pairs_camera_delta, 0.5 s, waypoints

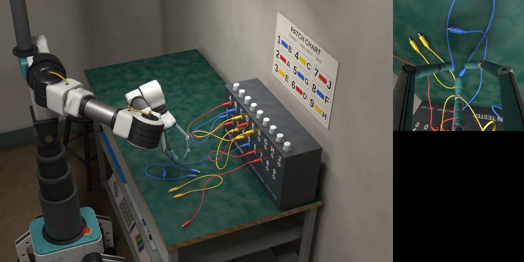R -67 110 2258, 34 87 35, 43 -48 77, 29, tips 0 -21 200, 18 10 200, -18 10 199. Base. Camera 1489, 0 -81 -59

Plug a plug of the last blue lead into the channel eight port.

position x=+43 y=+15 z=+22 rotation rx=+0.1 ry=-17.6 rz=-12.9 grip=-1 thumb thumb_x=+0 thumb_y=+0 thumb_z=+0 index index_x=+0 index_y=+0 index_z=+0 middle middle_x=+0 middle_y=+0 middle_z=+0 | base forward=+0 left=+0 turn_left=+0.0
